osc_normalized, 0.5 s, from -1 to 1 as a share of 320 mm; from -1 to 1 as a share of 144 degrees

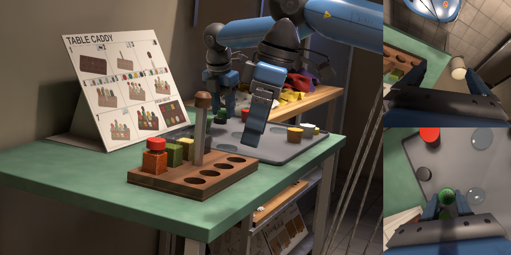R 507 -448 60, -10 -28 -96, -94 34 0, 39. L 267 238 174, 17 3 -98, -12 99 0, 94. Base. Camera 46 1284 422, 30 -93 -23, -94 -32 8

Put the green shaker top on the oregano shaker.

[0.029, 0.383, 0.151, -0.025, 0.009, -0.008, 0.29, 0.000, 0.000, 0.000, 0.000, 0.000, 0.000, -1.00, 0.000, 0.000, 0.000]
